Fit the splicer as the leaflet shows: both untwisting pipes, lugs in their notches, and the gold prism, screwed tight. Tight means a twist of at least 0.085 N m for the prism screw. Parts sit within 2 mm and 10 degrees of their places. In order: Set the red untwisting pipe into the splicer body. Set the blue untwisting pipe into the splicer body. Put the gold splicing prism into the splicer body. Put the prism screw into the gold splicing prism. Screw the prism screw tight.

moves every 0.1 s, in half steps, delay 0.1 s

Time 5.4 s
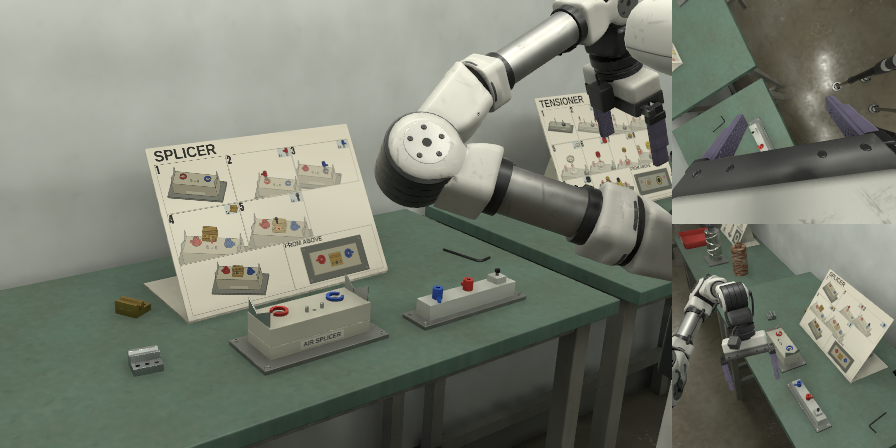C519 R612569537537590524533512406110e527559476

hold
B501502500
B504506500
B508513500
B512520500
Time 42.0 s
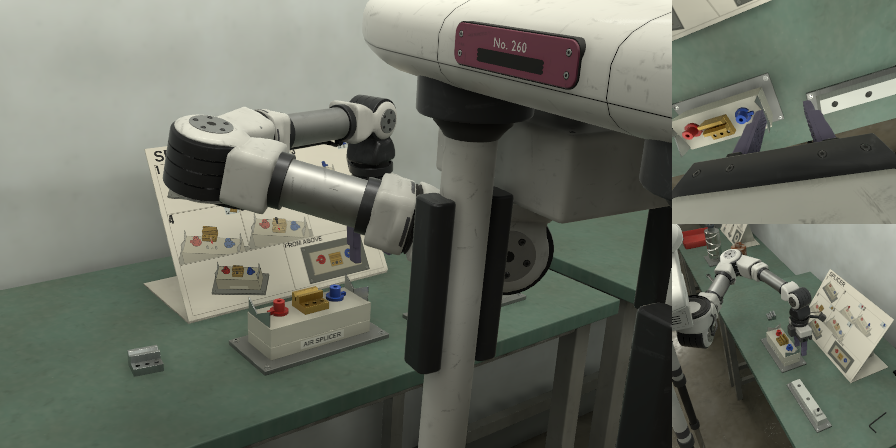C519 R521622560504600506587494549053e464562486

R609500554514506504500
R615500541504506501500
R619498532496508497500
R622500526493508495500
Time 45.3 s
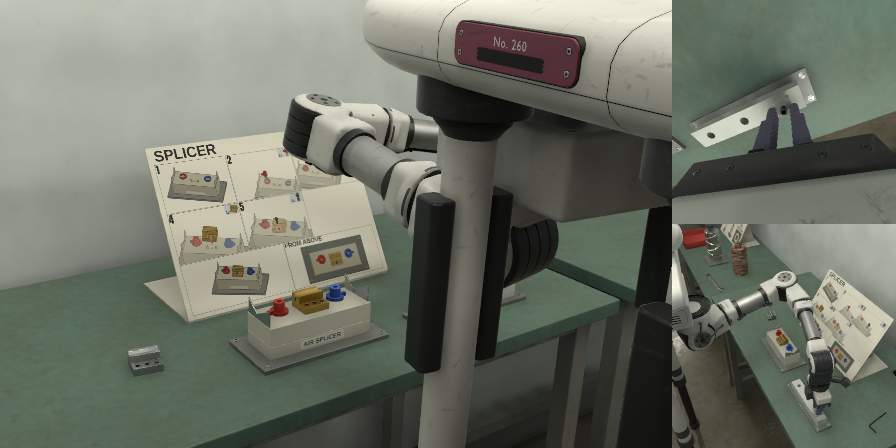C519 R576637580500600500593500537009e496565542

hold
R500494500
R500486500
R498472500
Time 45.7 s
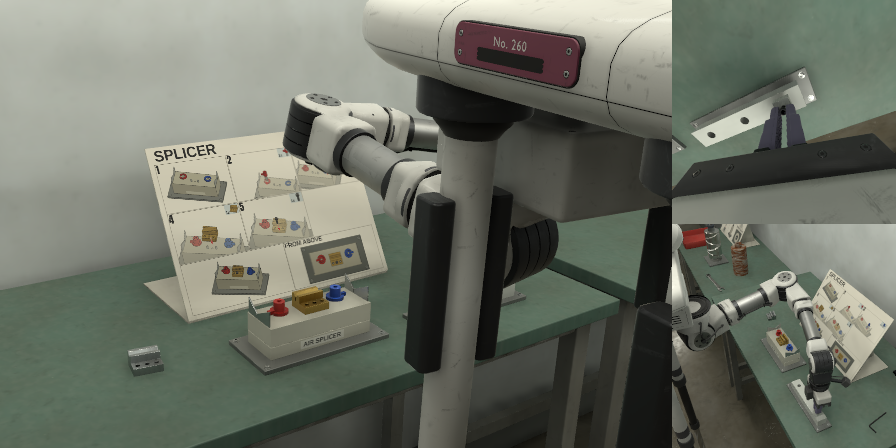C519 R576636580500600500593500537008e496564542

R496454497
R485442494500498500500
R468438485
R443446477500496500500
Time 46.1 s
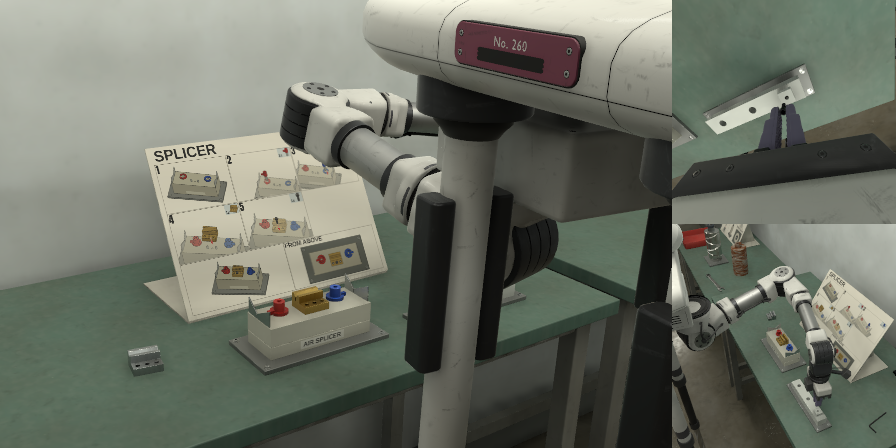C519 R573625578500600500593500537008e493559538

R418460470500494500500
R398476465498494500500
R386490463498494500500e425506404
R382498460498494500500e428514396
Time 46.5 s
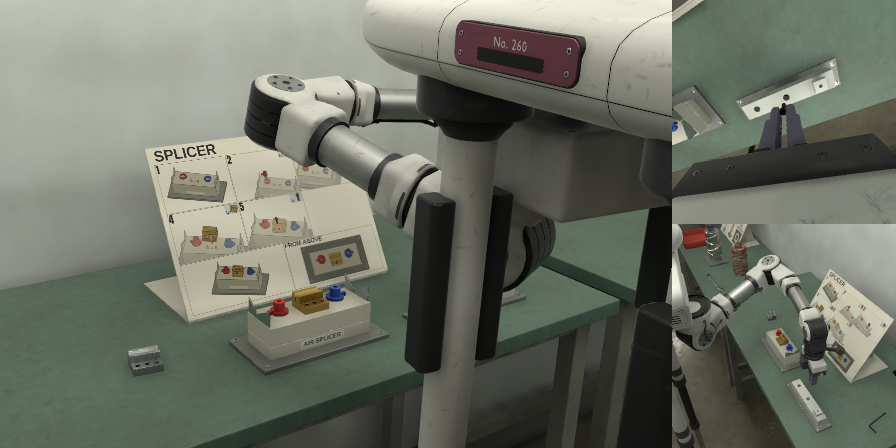C519 R554619572501600500591499541008e480557521

R381502458500492502500e435516391
R384500451500492502500e444510385
R389500441500492502500
R395500432498494500500
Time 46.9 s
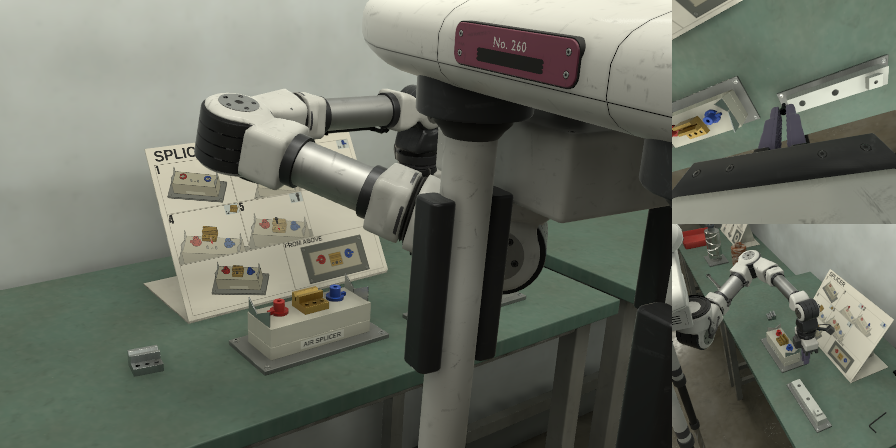C519 R531619562500600501589500546008e468559498

R400500425498494500500
R403500419498492500500
R403500417500492502500
R410504422500494502500e501524371
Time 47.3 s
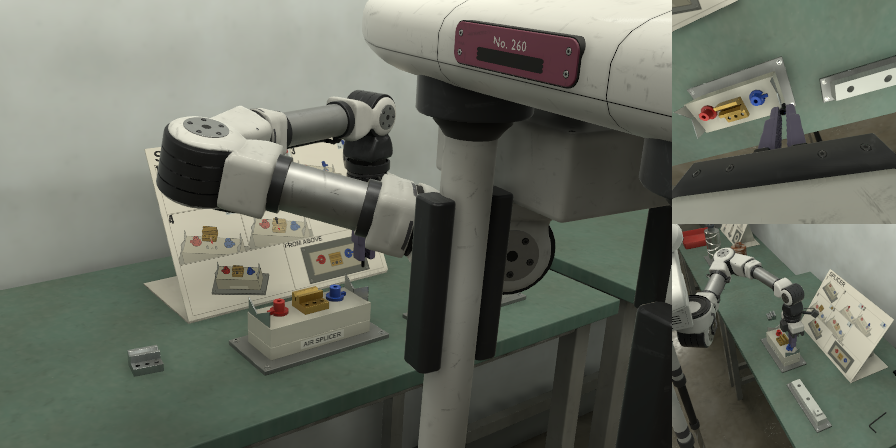C519 R511619546500600500587499550008e463562469

R421512430498494500500
R441522447498494500500
R461528466500494502500
R478528483500494502500
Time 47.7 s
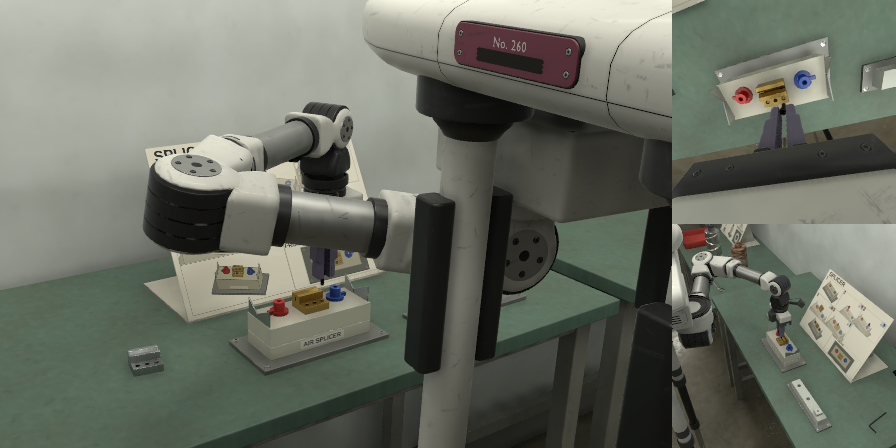C519 R498623534500600500584500554008e465567451

R491522493
R498516498
hold
hold
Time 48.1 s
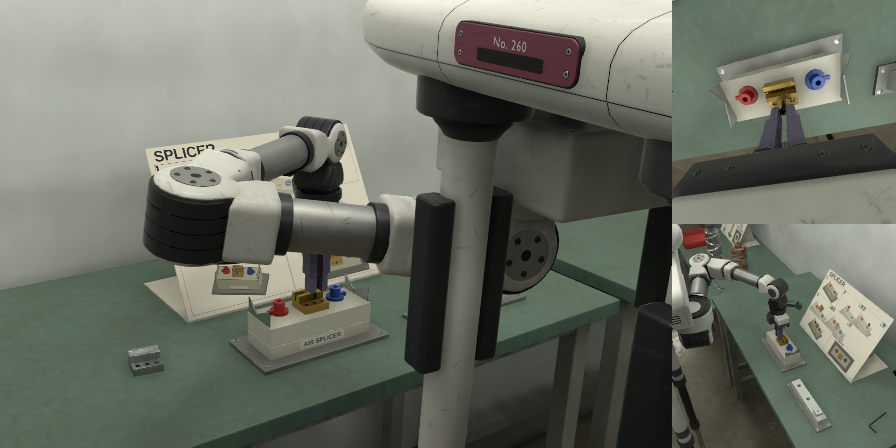C519 R497627533500600500583500555008e465568450

hold
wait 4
R500504500
R498508500
R500510500
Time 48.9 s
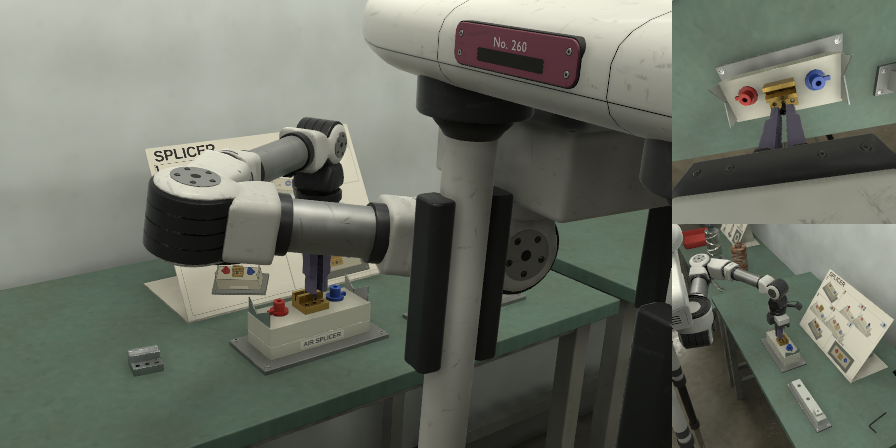C519 R497627533500600500583500555008e465569450

R500508500
R500508502
R500510502
R500510500
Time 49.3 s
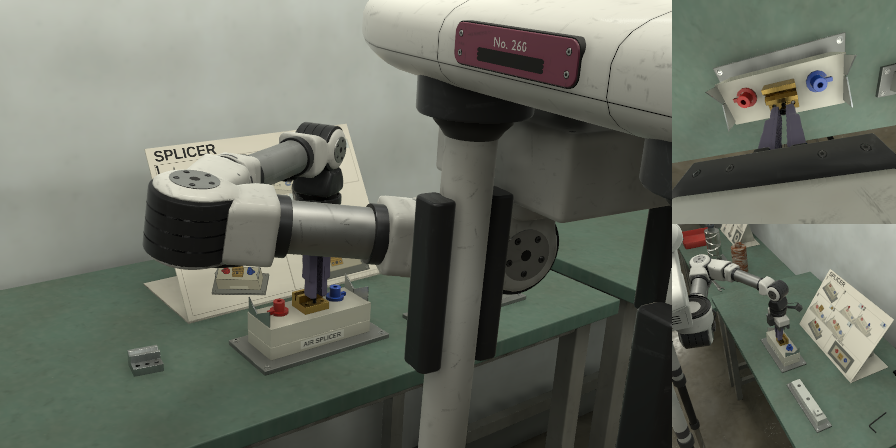C519 R497629534500600500583500555008e465570450

R500510500
R500508500
R500508500
R500508500
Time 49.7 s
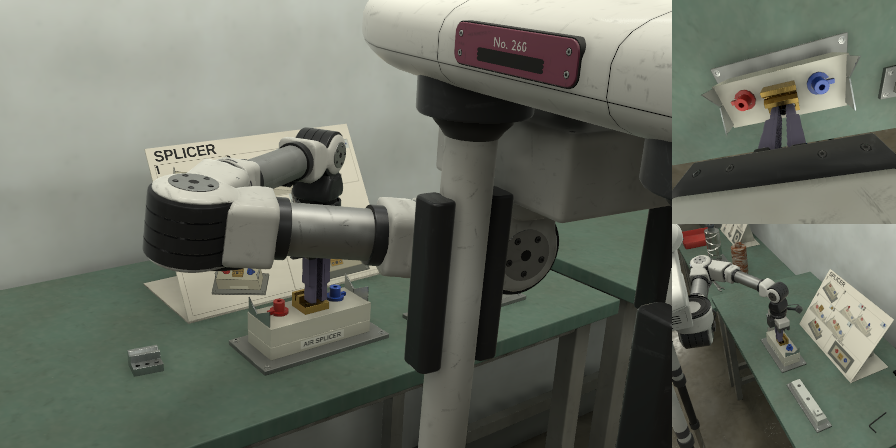C519 R497631534500600500583500555008e465570450

R500506500
R500506500
hold
R500500500
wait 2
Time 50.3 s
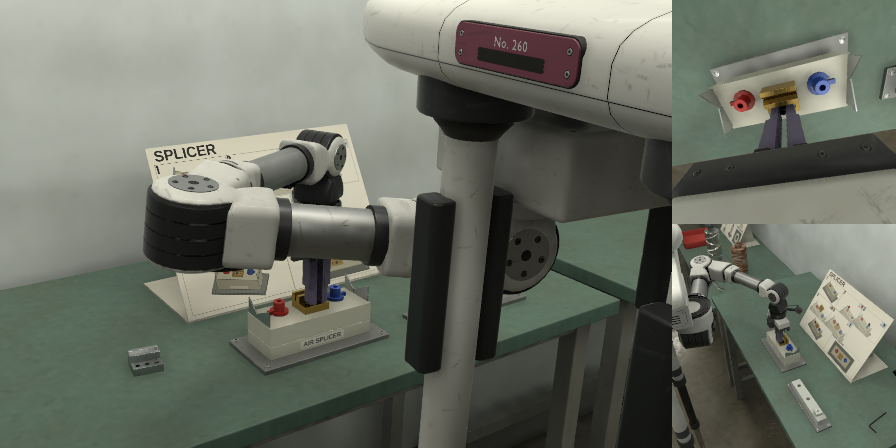C519 R497631534500600500583500555008e465571450

hold
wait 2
R500500500500500498510
R500500500500500498506
hold
